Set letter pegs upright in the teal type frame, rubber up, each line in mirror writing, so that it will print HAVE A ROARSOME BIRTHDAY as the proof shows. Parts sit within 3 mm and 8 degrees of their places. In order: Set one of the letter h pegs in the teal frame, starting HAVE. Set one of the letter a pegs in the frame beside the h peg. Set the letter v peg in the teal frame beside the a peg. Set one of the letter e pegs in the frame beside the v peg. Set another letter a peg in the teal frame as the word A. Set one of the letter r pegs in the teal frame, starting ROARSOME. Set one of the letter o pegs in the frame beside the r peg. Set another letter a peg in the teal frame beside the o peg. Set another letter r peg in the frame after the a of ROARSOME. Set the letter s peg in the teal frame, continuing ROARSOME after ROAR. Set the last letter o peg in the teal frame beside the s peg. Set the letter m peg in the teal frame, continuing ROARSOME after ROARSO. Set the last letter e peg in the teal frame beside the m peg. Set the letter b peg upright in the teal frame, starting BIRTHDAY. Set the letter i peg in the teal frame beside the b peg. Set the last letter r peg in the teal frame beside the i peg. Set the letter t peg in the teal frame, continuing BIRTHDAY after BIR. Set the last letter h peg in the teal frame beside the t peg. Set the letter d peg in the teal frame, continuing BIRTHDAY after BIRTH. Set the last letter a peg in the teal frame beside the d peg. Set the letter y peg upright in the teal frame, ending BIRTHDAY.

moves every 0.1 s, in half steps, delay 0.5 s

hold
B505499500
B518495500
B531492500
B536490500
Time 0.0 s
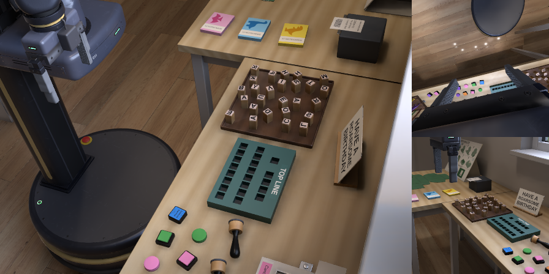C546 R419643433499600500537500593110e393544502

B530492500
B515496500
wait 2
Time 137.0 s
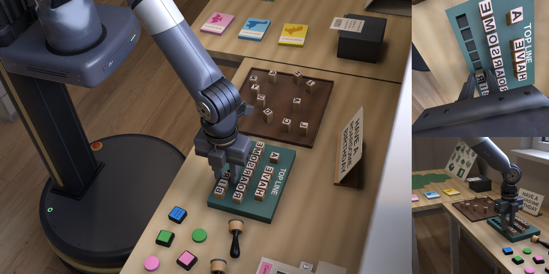C546 R490710420500600500592500462028e451588461

R514456520499492498500
R528476539500484500500
R545492562501476502500
R561498580500468500500
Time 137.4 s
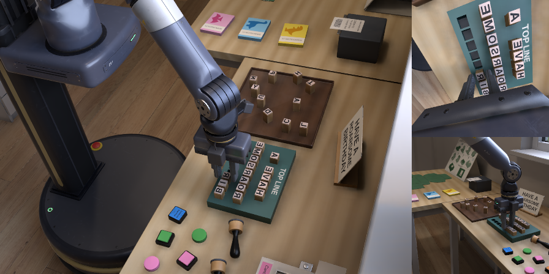C546 R490708420500600500592500462028e451587461

R570498593500462500500
R574498598500460500500
R572498595500460500500
R573498597502460499500
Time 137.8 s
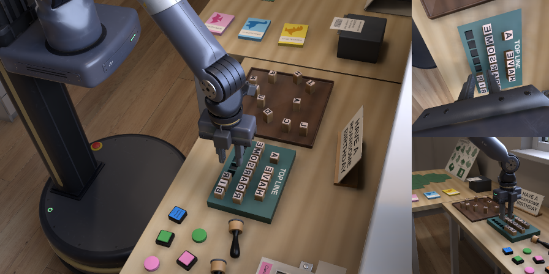C546 R494701426500600500595500469028e451581466

R573498597502462499500
R571498593502462499500
R572498595499460498500
R573498597499460498500
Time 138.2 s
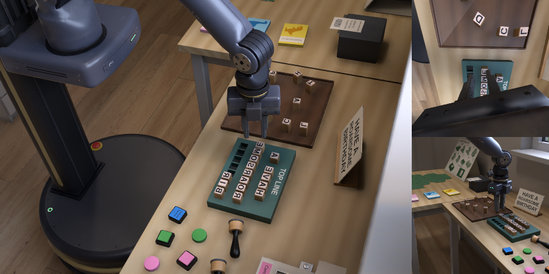C546 R510701445500600499600500497028e459581476

R570500596502462499500
R571500593502462499500
R561504580500466500500
R546510563500474500500
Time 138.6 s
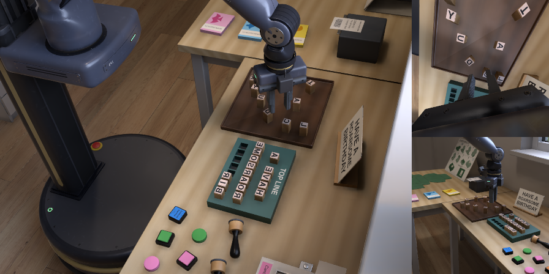C546 R526701466500600500596500526028e467584488

R530516540502484499500
R513518518501492497500
R503514505
hold
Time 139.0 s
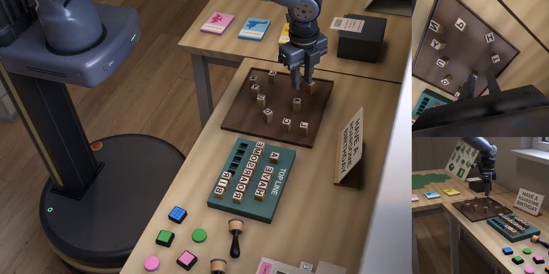C546 R542701486500600500585500553028e475590500

hold
R497498499
hold
hold
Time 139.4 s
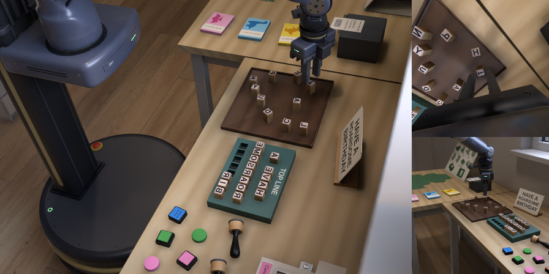C546 R547705494500600500579500562028e479596505

hold
hold
R498498497
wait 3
R497506499
R497514499
R499520498
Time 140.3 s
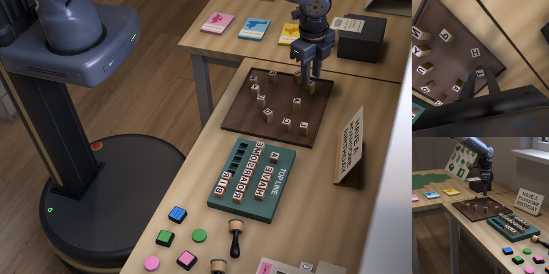C546 R547705494501600500579500562028e479597505

R499520498
R497518499
R498512501500500500472
R498506501
